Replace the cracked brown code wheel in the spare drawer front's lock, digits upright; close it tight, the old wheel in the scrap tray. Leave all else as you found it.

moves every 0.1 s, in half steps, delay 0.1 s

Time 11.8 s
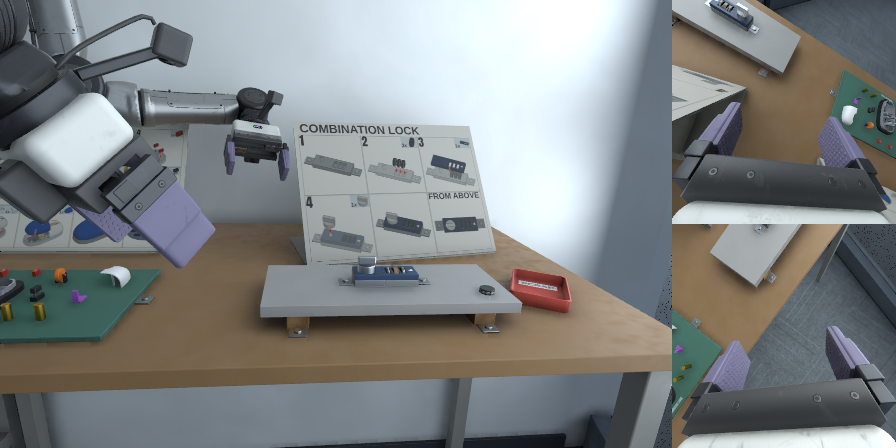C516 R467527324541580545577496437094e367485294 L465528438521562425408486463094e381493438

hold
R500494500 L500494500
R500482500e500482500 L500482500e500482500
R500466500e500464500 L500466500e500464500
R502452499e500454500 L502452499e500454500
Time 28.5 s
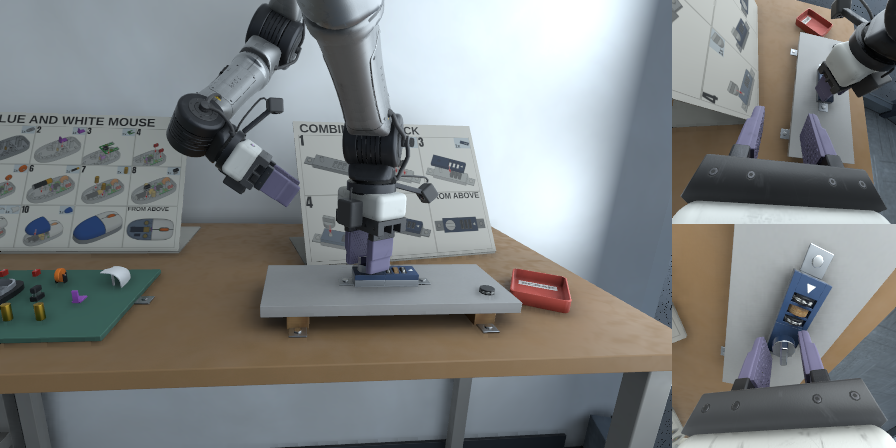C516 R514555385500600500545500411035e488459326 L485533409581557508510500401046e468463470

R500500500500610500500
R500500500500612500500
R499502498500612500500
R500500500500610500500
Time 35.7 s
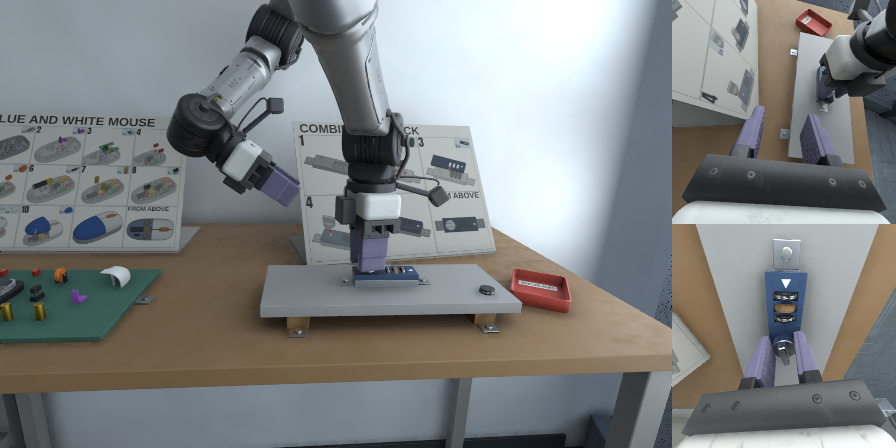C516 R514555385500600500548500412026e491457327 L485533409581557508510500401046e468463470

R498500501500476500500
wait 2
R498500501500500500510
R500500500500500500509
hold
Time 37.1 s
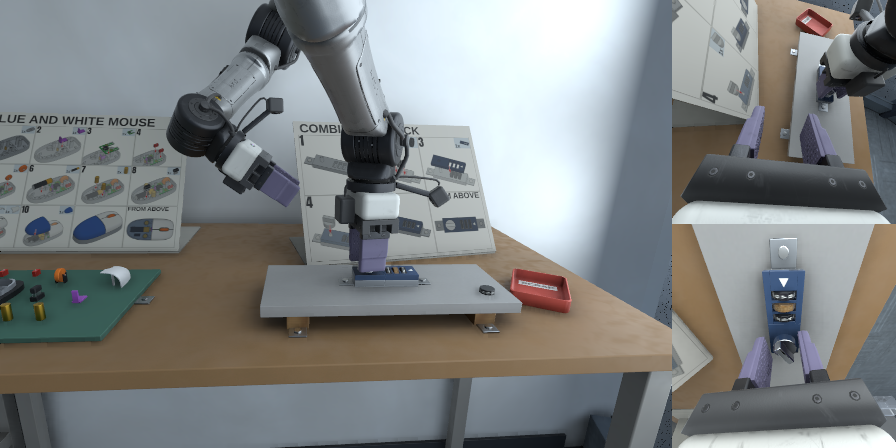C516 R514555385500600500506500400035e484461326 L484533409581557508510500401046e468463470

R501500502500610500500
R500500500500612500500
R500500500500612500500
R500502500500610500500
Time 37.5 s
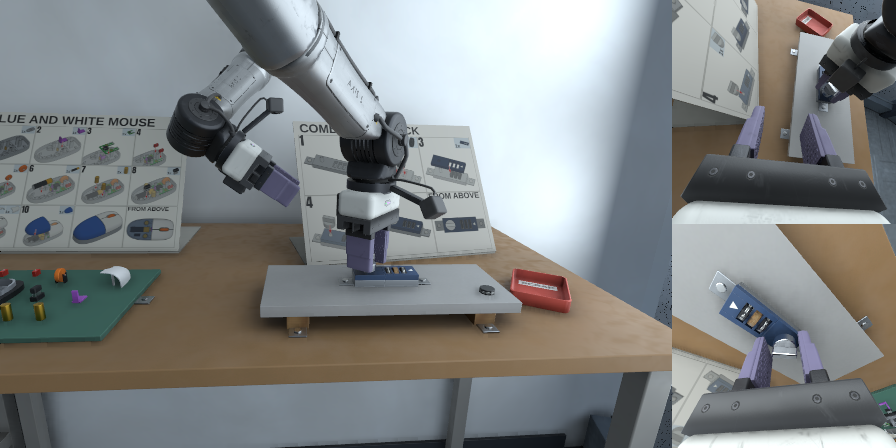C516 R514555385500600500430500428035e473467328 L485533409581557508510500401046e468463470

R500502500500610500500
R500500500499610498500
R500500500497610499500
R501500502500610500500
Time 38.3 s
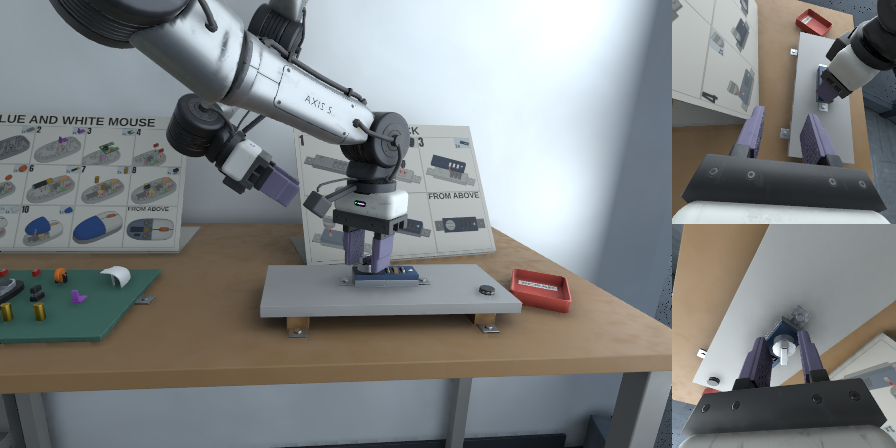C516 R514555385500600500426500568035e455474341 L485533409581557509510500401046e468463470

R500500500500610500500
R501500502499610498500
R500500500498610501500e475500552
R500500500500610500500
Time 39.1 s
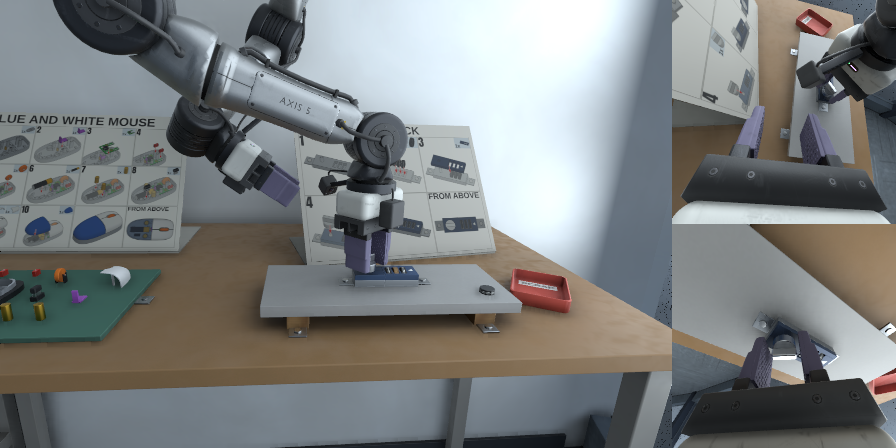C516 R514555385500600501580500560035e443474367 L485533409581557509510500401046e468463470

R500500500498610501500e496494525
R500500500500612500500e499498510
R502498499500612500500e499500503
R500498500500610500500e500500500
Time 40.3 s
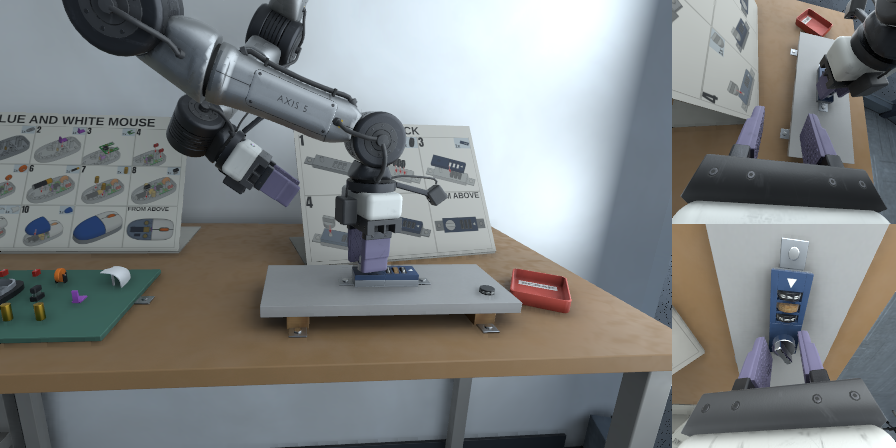C516 R514555385500600500537500407035e442473371 L485533409581557508510500401046e468463470

hold
hold
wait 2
R500500500
hold
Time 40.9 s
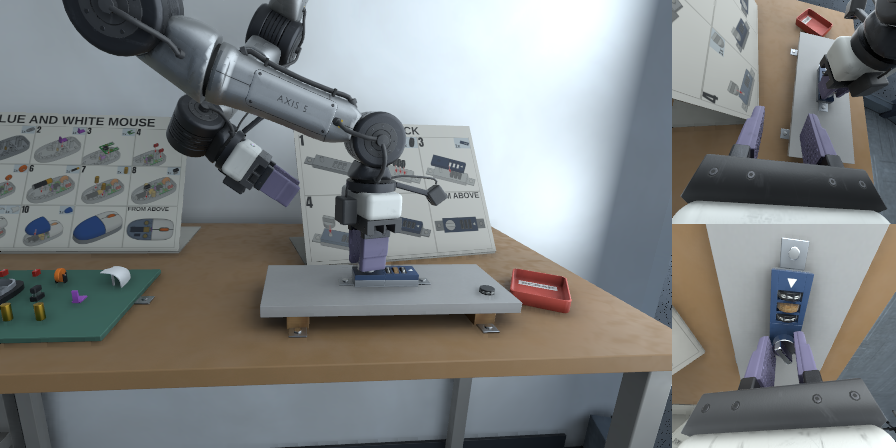C516 R514555385500600500537500407025e442473371 L485533409581557508510500401046e468463470

hold
R500500500500474500500
R500500500500432500500e505508458
R500500500500400500500
R500500500500390500500
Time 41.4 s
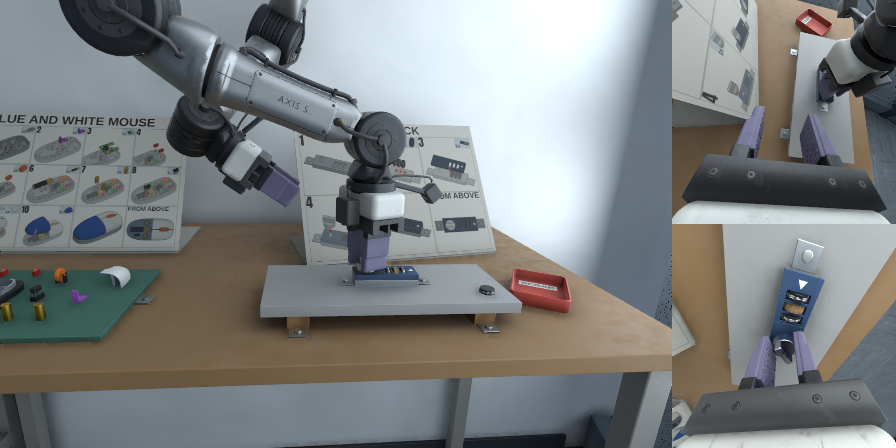C516 R514555385500600500557500418025e443474367 L484533409581557508510500401046e468463470

R501500502500390500500e519506438
R501500502500390500500
R501500502500388500500
R501500502500388500500e530498443
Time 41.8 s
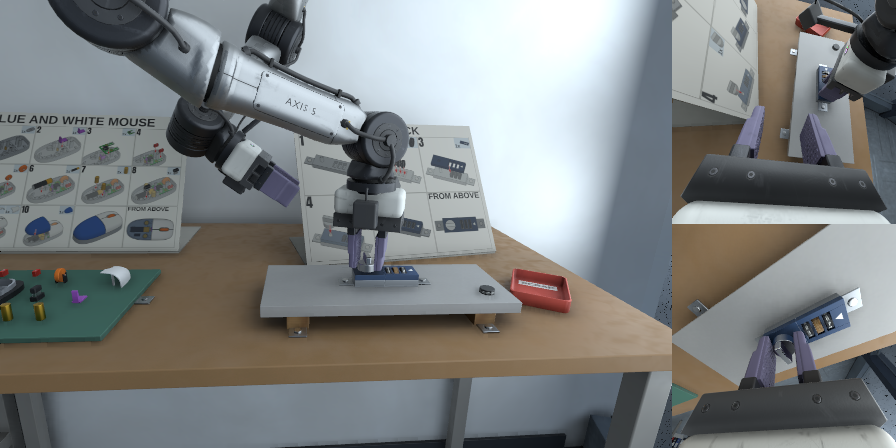C516 R514555385500600500599500486025e447476354 L485533408581557508510500401046e468463470

R501500502500390500500
R501500502500390500500
R501500502502390499500e538488450
R498500501502388499500
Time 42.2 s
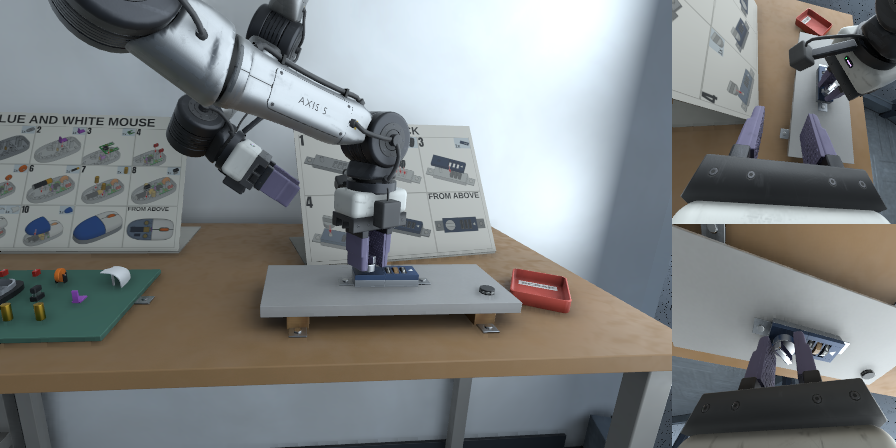C516 R514555385500600500570500571025e456474340 L485533409581557508510500401046e468463470

R498500501500390500500
R498500501500390500500e543484463
R498500501500390500500
R498500501500390500500
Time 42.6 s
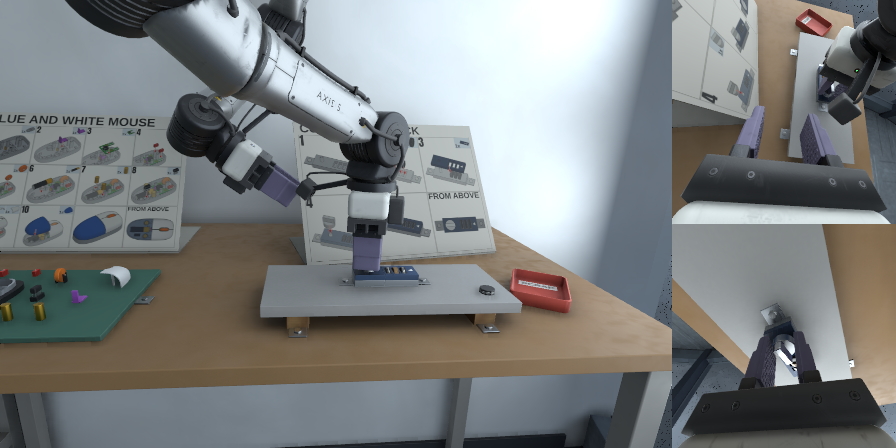C516 R514555385500600500496500600025e465471333 L485533409581557508510500401046e468463470

R498500501500390500500e548478472
R498500501500388500500
R498500501500388500500
R498500501500390500500
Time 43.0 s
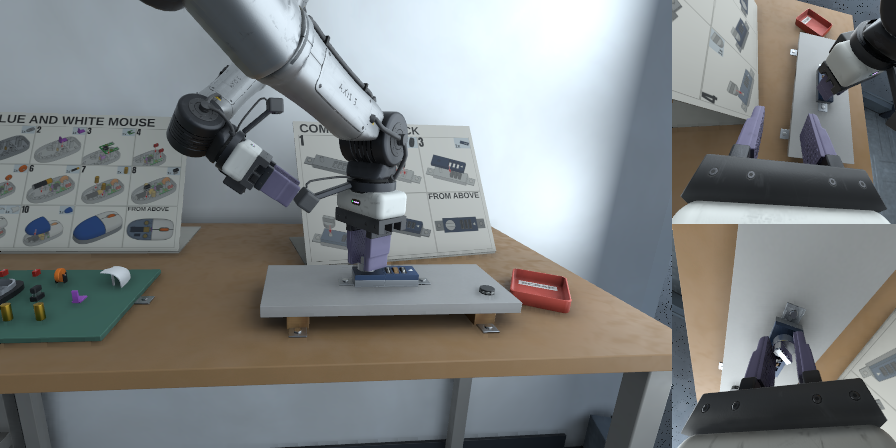C516 R514555385500600500424500565025e475466328 L485533409581557508510500401046e468463470

R500500500500390500500e553472488
R500500500500388500500
R500500500500390500500
R500500500500390500500
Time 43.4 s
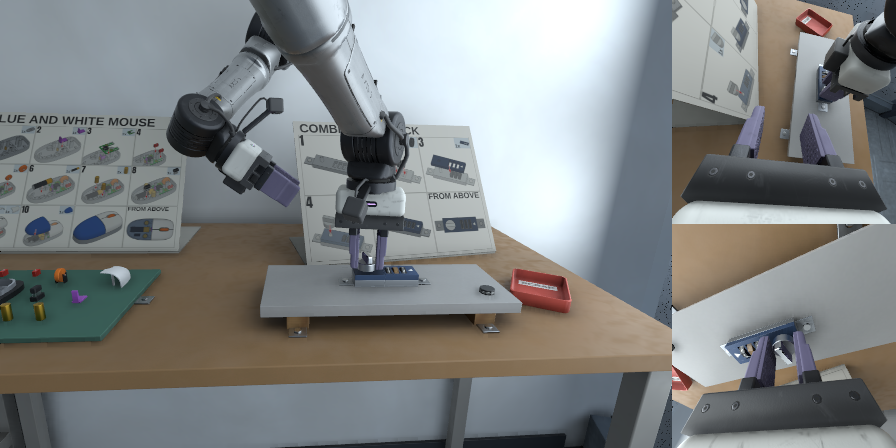C516 R514555385500600500401500488025e486460326 L485533409581557508510500401046e468463470

R500500500500388500500e529480502
R500498500500388500500e510492501
R500498500499390498500e499500498
R500498500499390498500e499500498
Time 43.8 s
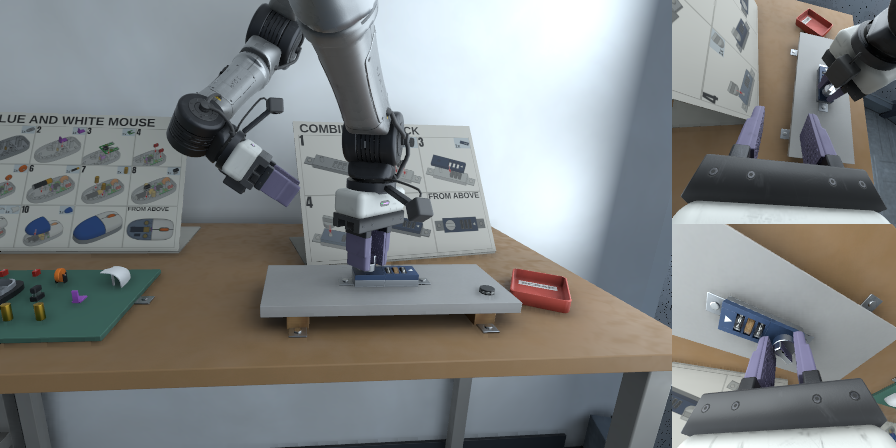C516 R514555385500600500442500419025e489458326 L485533409581557508510500401046e468463470

R500498500500390500500e502498499
R500496500500388500500e499498498
R500496500500388500500e496500498
R500498500500390500500e512494500
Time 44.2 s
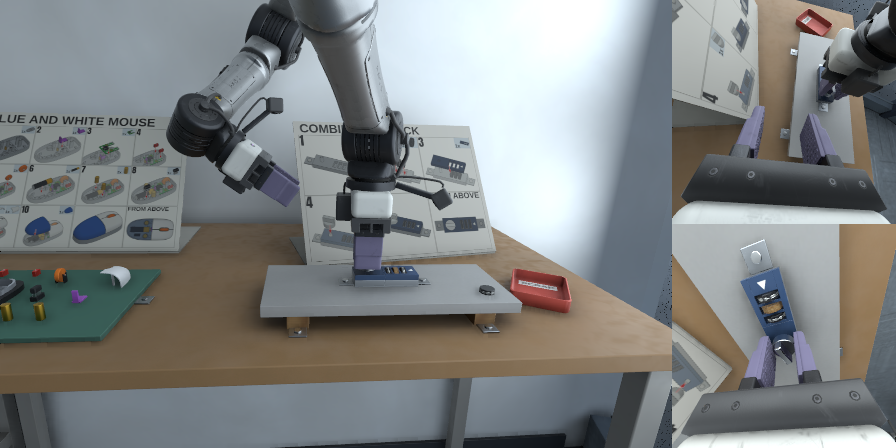C516 R514554385500600500520500402025e489458326 L485533409581557508510500401046e468463470

R500500500500414500500
R501500502500456500500
R500500500
hold
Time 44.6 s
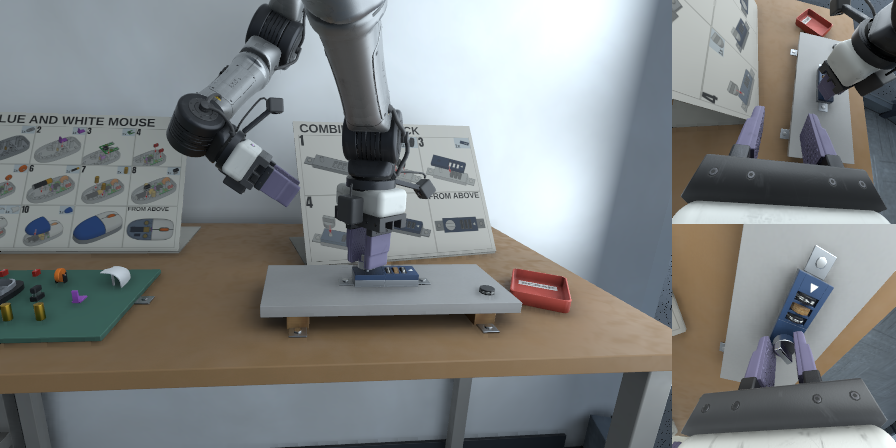C516 R514554385500600500564500424025e492456326 L485533409581557508510500401046e468463470

hold
R500482500
R496466498500502500500
R484460488500510500500
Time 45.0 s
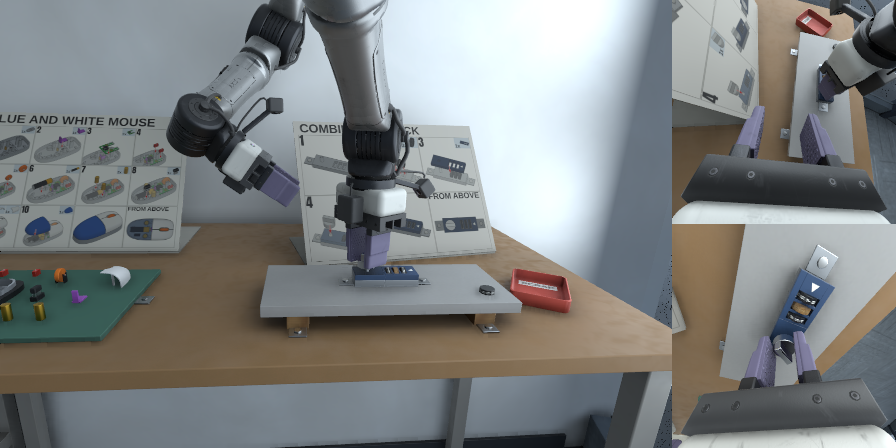C516 R514552385500600500564500423025e493454324 L484533409581557508510500401046e468463470

R466466478500518500500
R443482461500530500500
R422500450500540500500 L501500497
R412512445501546502500 L509504492
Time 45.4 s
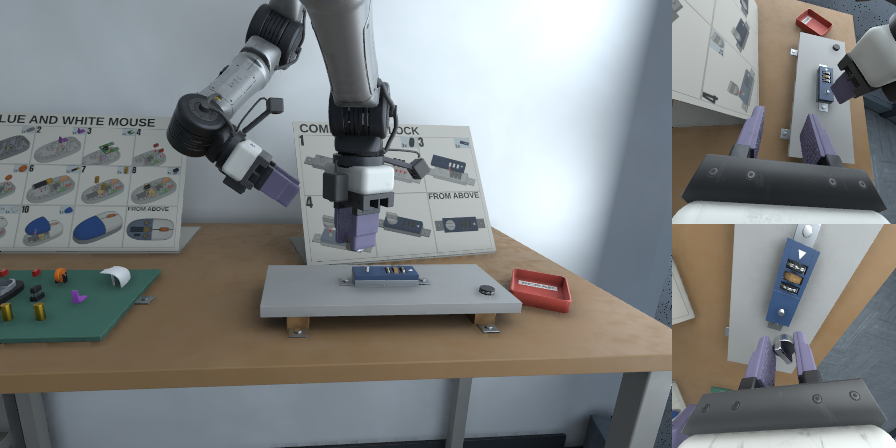C516 R508546381501600500554500416025e489454315 L485533409581557508510500401046e468463470

R412514445500548500500 L521508488
R416520443500546500500 L535512480
R417526444500544500500 L545516474
R420534447500544500500 L557522467
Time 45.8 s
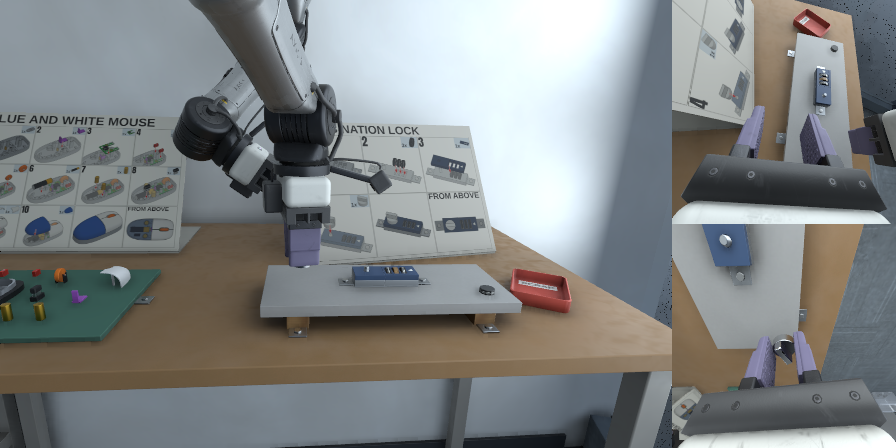C516 R487550367500600500518500402025e466458301 L490535405581557509510500401046e472465467

R422538450500542500500 L567524461
R429542453500536500500 L573526455
R439540459500532500500 L577528453500502500500
R455532471500524500500 L575526454
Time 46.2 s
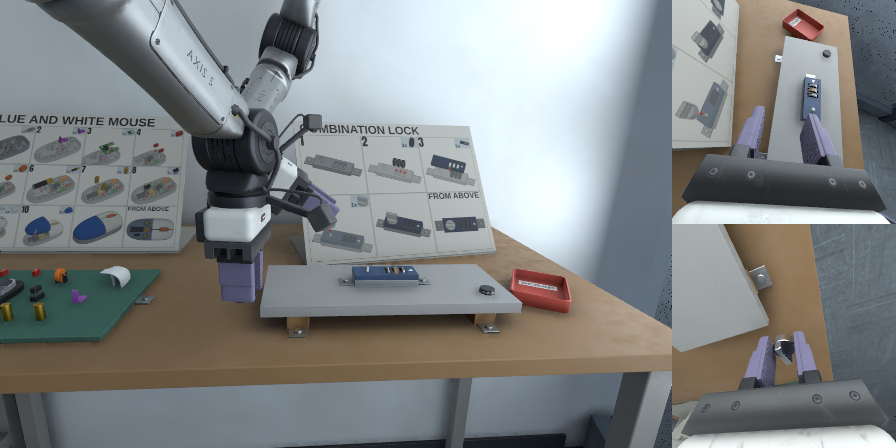C516 R472557358500600500491500400025e453459297 L502540398582557509510500401046e477469461

R470522480500516500500 L569524460
R485510490500508500500 L557520467
L545516474
L533512481
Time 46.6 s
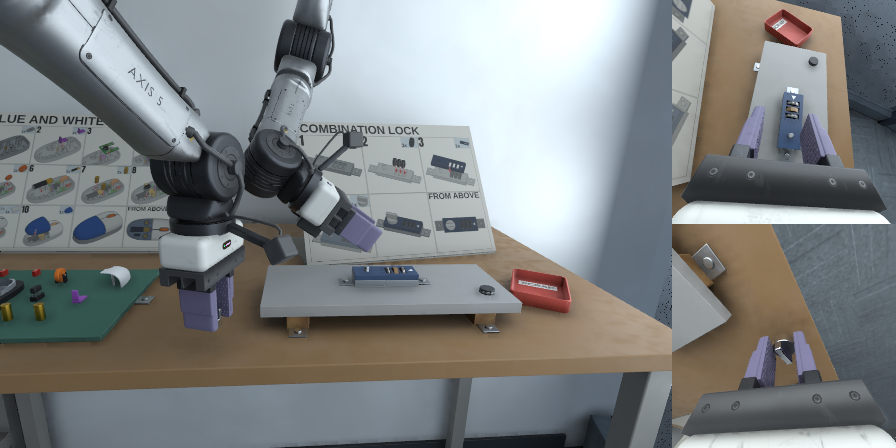C516 R465562353500600500478500402025e445460296 L518546388582557508509500400046e486473451

L522508487
L512504493
hold
hold
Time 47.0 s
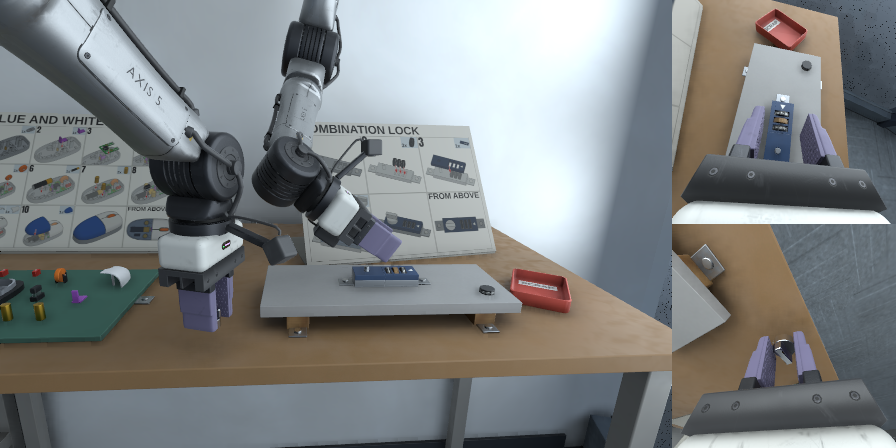C516 R465562353500600500478500402025e445460296 L522547386582557508509500400046e488474449

hold
R500500500 L503512501
L505522501
L507526500
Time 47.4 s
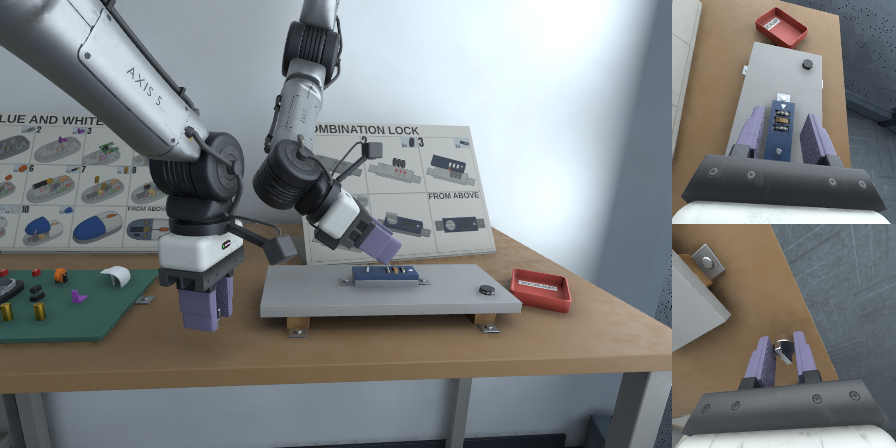C516 R465562353500600500478500402025e445460296 L523550386582557508509500400046e489474448

L506526499
L502524499
L500518500
L500510500
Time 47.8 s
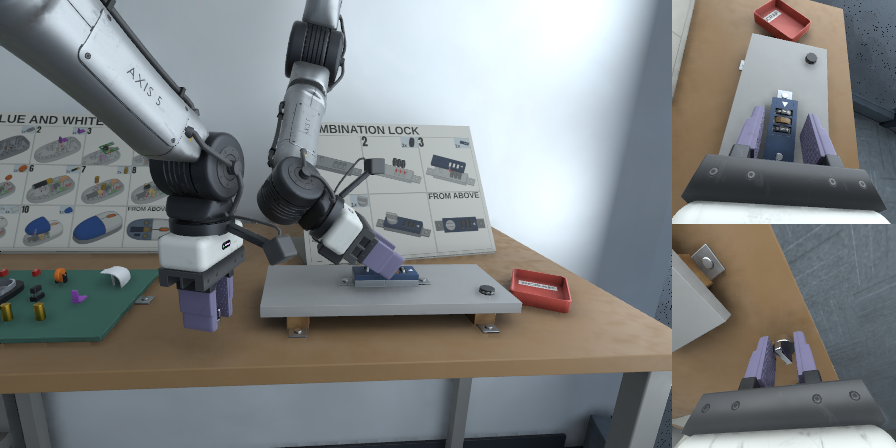C516 R465562353500600500478500402025e445460296 L524555386582557508509500400046e490474444

L500504500
hold
L500500500500500500460
L500500500500500500460
L500500500500500500460
hold
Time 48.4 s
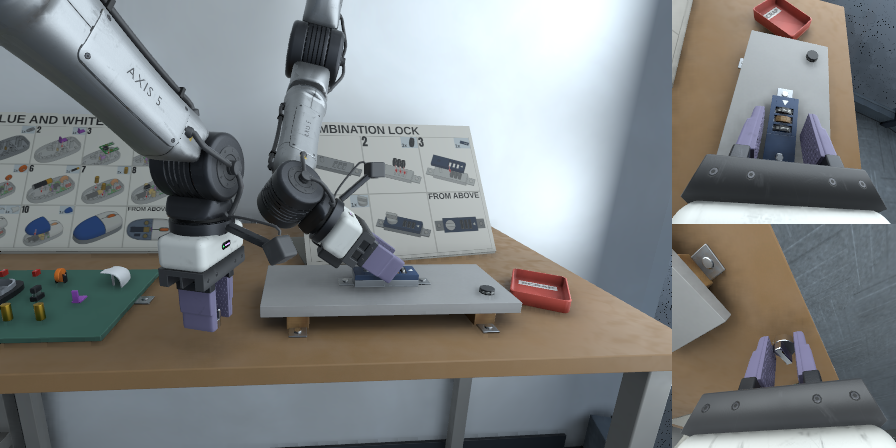C516 R465562353500600500478500402025e445460296 L524555386582557508509500400046e490475444

hold
L500500500500500500462
hold
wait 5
L500482500
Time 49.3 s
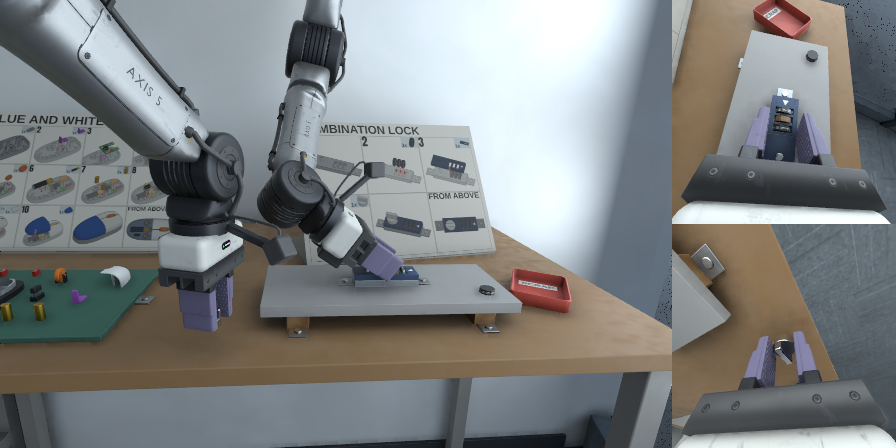C516 R465562353500600500478500402025e445460296 L524555386582557508509500400035e490475444

L497466502
L486462508
L469468514
L442484527
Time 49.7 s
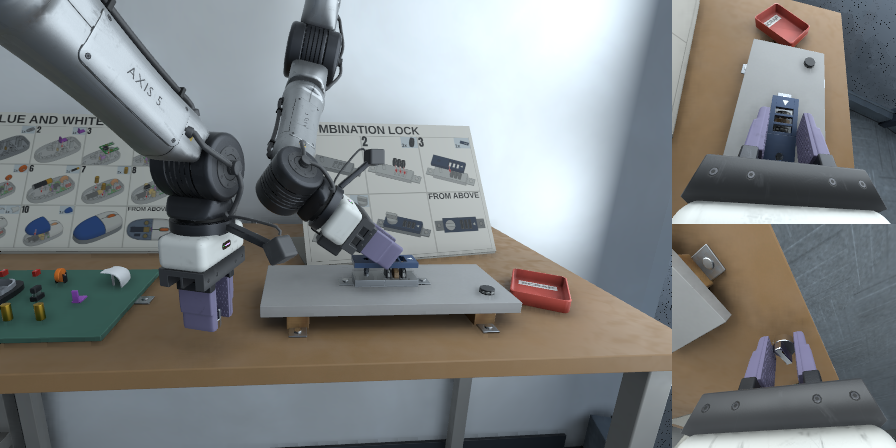C516 R465562353500600500478500402025e445460296 L522549387581558508509500400035e487474450

L421502539
L421516539500502500500
L435526531
L464534518
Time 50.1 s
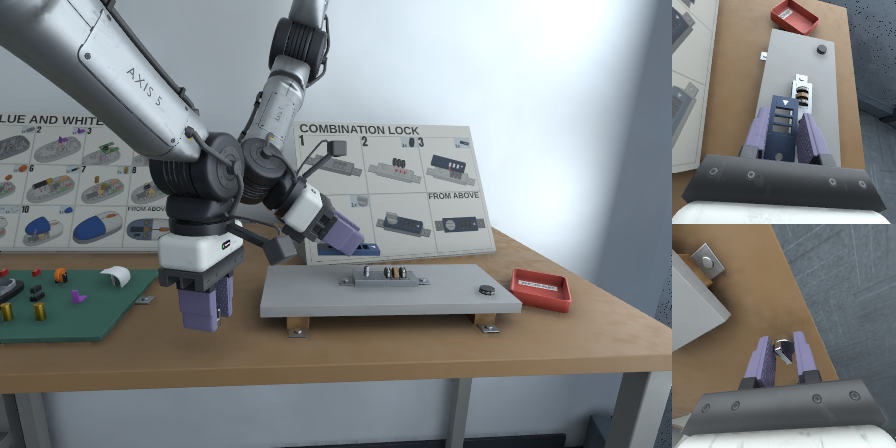C516 R465562353500600500478500402025e445460296 L506550395582557507509500400035e480471453

L487538505
L500532500
L500522500500500500511
hold
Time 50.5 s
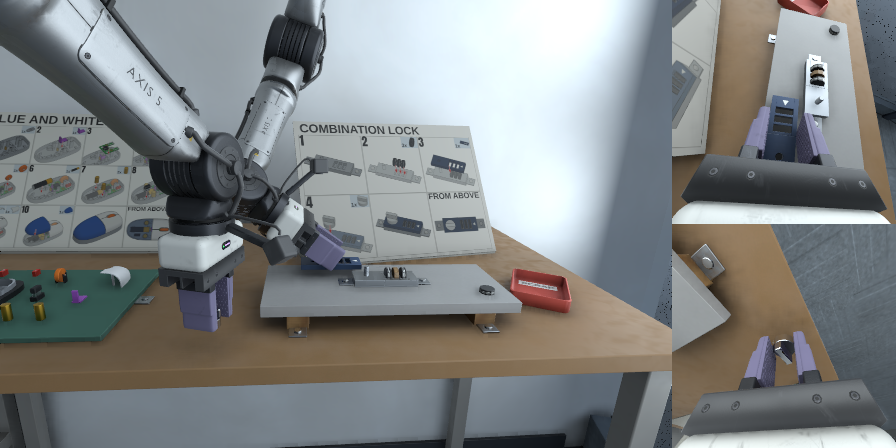C516 R465562353500600500478500402025e445460296 L503557396582557507509500400035e481472448

hold
L502500499
hold
hold
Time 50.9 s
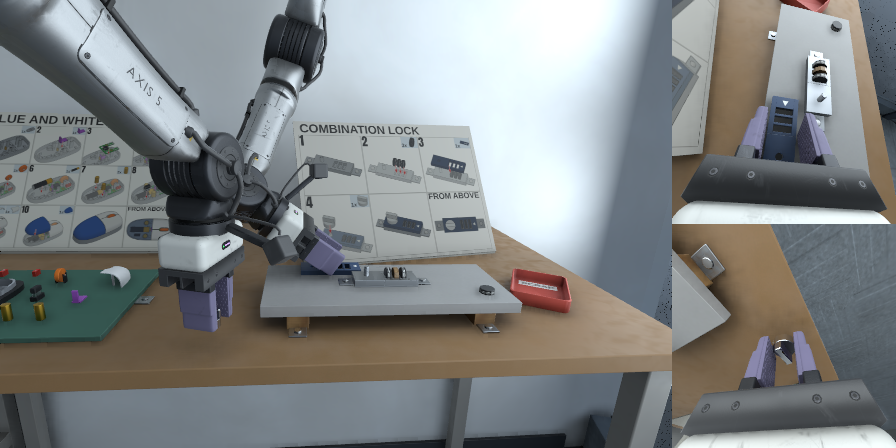C516 R465562353500600500478500402025e445460296 L503557396582557507508500400044e481472447

hold
hold
L503482501
L511466498500500500484
L533462493
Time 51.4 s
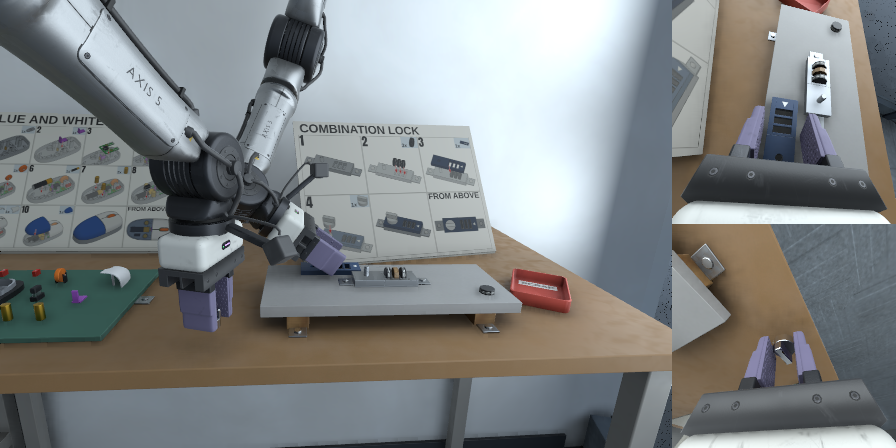C516 R465562353500600500478500402025e445460296 L504556396582557507509500400046e481472449

L556466481500500500500
L580476467
L592490463
L584502465
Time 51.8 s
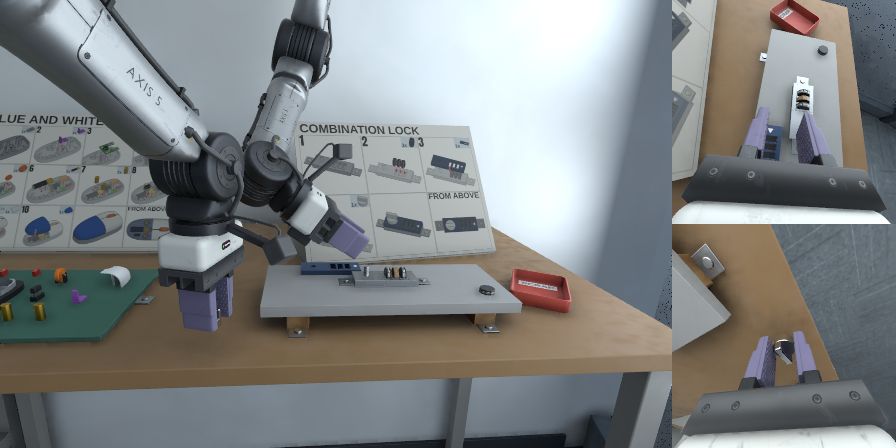C516 R465562353500600500478500402025e445460296 L517549391581558507509500400030e487473452

L563512473
L533522485
L511526496
L500524500
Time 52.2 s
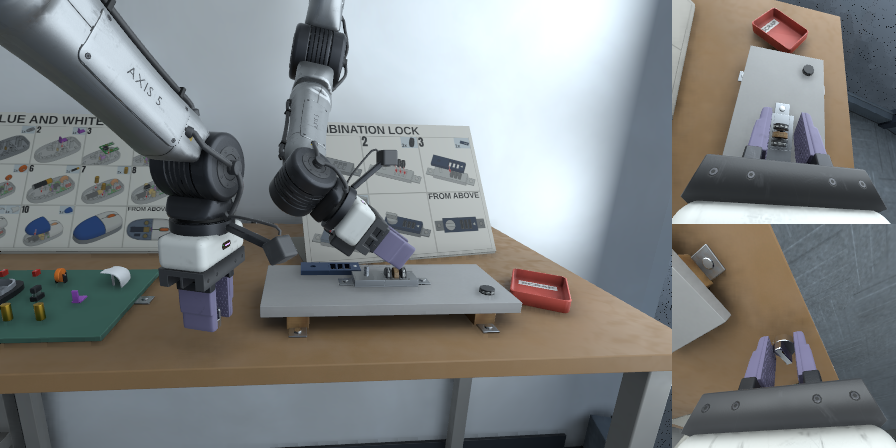C516 R465562353500600500478500402025e445460296 L529552386582557507509500400030e492475447

L498518501
L500510500
hold
hold
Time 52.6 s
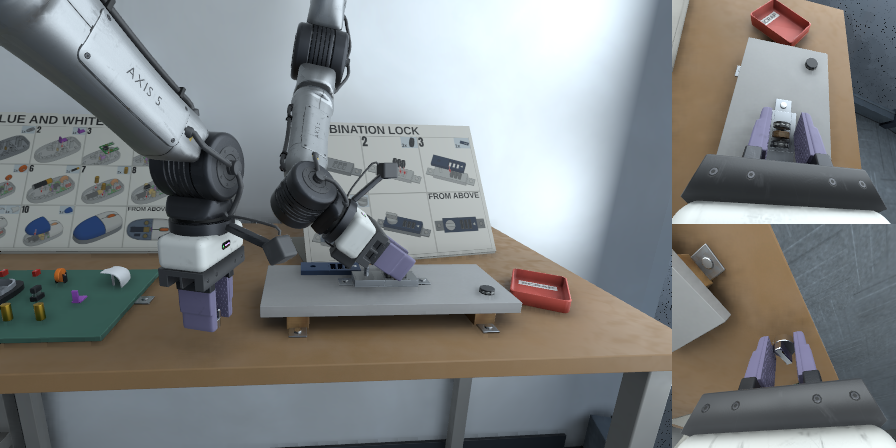C516 R465562353500600500478500402025e445460296 L528555386582557507509500400030e493475445

L500502500500500500470
hold
hold
hold
hold
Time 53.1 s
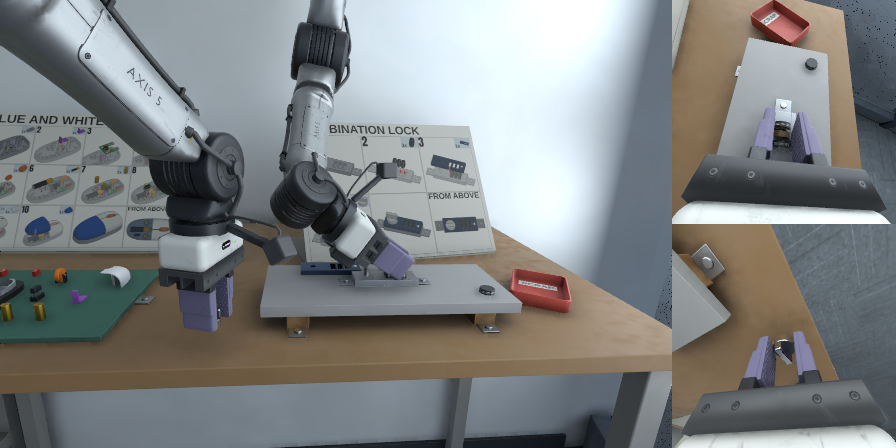C516 R465562353500600500478500402025e445460296 L528555386582557507509500400020e492475445

hold
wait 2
L500482500
L503464501
L517460506500504500500
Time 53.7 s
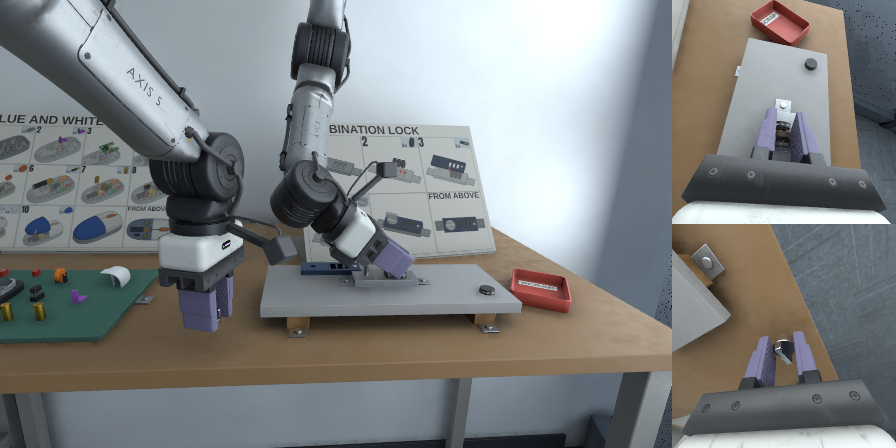C516 R465562353500600500478500402025e445460296 L528553386582557507509500400020e492475448

L537468511500510500500
L568484518500518500500
L592500523500526500500
L606508527500530500500
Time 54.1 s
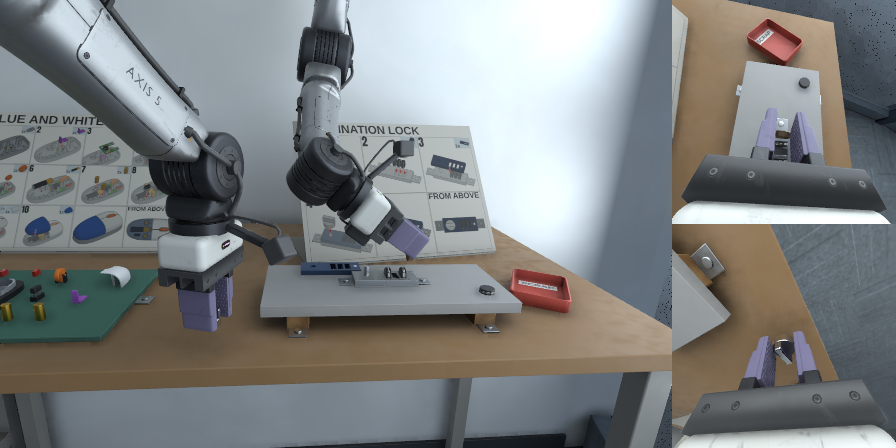C516 R465562353500600500478500402025e445460296 L539548389582558499499500400020e500475458

L606508527500532500500e589490554
L604510528500532500500
L606510527500532500500
L598508526500530500500
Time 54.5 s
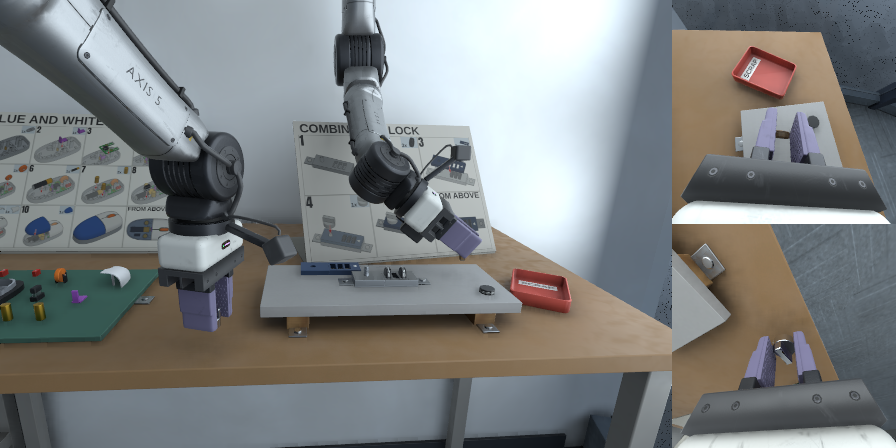C516 R465562353500600500478500402025e445460297 L562550395579558480476500403020e518472468

L587506523500526500500
L566506517498520501500
L544504512498512501500
L520502507500506500500
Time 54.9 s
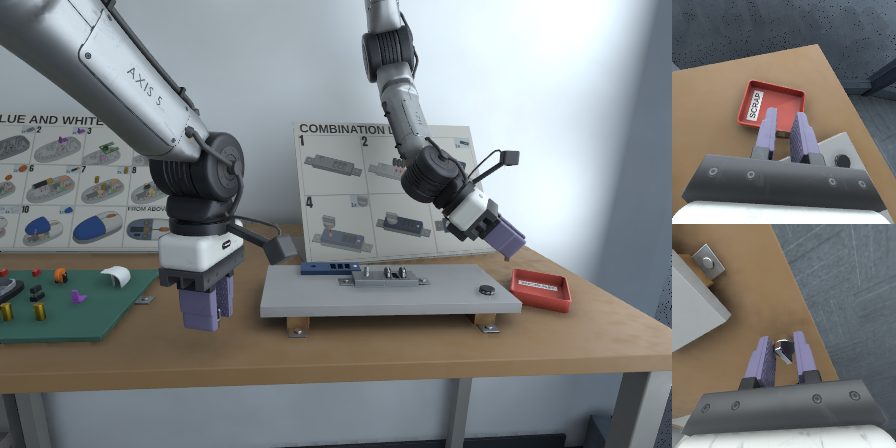C516 R465562353500600500478500402025e445460297 L577551399575558467460500408020e528469472

L506502503
hold
hold
L511506496
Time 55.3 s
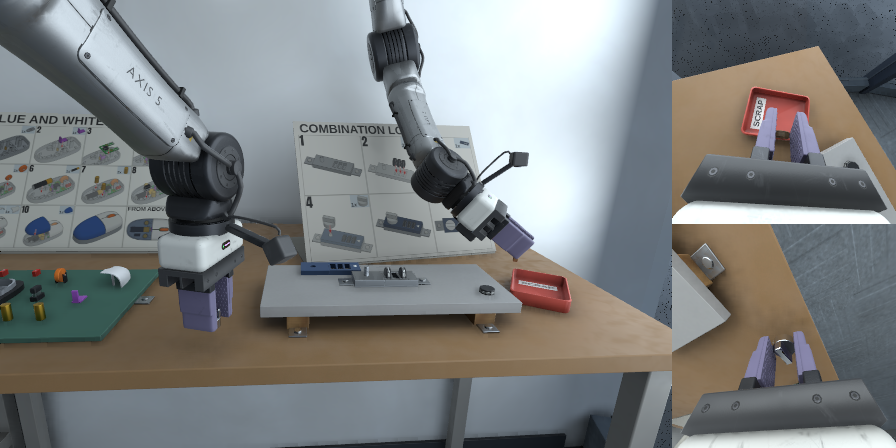C516 R465562353500600500478500402025e445460297 L580551400574558465458500409020e530468473

L524514490
L541524483
L549532481
L539538484
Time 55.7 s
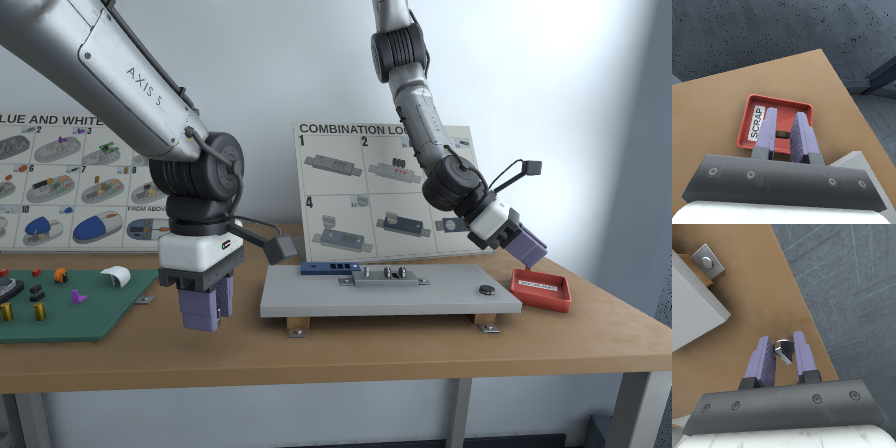C516 R465562353500600500478500402025e445460297 L588556397574557465458500409020e534470465

L524538490
L510532494
L503522498500500500514
L500512500
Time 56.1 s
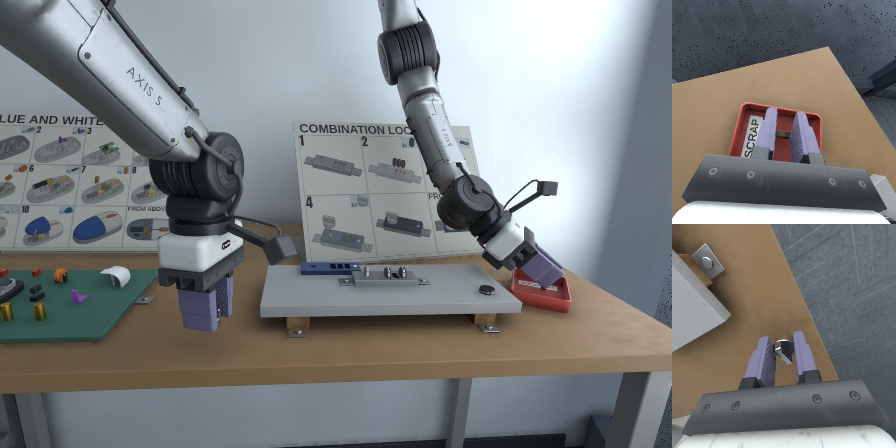C516 R465562353500600500478500402025e445460297 L591562395574557465458500409020e535471457

hold
hold
hold
hold
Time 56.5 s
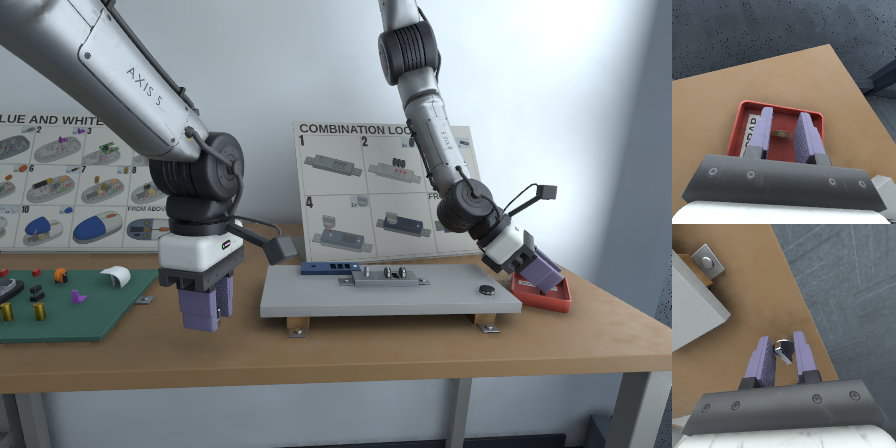C516 R465562353500600500478500402025e445460297 L591563395574557465458500409034e535471455

hold
hold
L498484501
L497466502
L490450503500498500500
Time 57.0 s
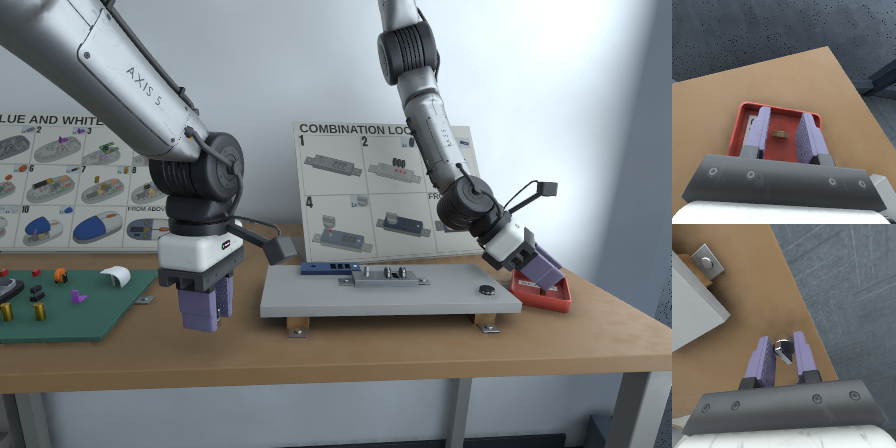C516 R465562353500600500478500402025e445460296 L591560395574557465458500409034e535471459

L486442499500494500503
L470454488501486497500
L456474477500476496500
L445490469500470496500
